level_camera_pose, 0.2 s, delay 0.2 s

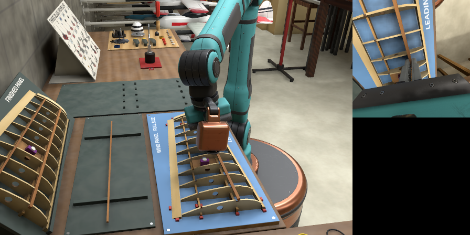R 101 498 745, 21 98 0, 97 -21 15, 5. Camera 538, 0 49 87, 100 0 0
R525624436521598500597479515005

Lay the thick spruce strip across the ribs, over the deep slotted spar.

R525626436521598500597480515000
